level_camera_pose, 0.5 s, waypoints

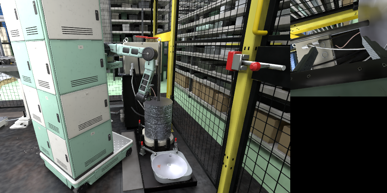R 68 417 1412, 45 7 89, -3 100 -6, 110. Camera 1076, 0 31 95, 100 0 0
R517604603545507589497600494110

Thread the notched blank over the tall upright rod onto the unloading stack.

done
